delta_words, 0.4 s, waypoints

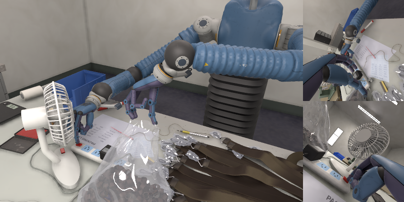R -259 510 670, -15 76 -63, -38 -63 -68, 0, tips 22 47 90, 15 43 142, 6 35 80, -9 31 71. L -17 388 635, -10 96 -25, 86 -4 -50, 65, tips 15 -2 143, 24 -81 142, 7 -81 142, -9 -31 70. Camera 1300, 1 46 89, 100 -2 0

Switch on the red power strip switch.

R right 18 up 46 away 33 tipaway 1t500500500i500499499m500500501r500500500 L down 1 open 1t500500500i500500500m500500500r500499499
